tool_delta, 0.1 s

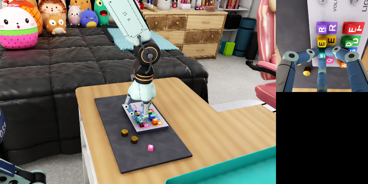R 36 468 653, -2 100 1, 99 2 -16, 14, tips 0 -15 146, 14 8 145, -12 7 145. Base. Camera 517, 3 49 87, 100 -7 0

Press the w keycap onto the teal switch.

R500500509500500500486t500507497i491492494m507496496
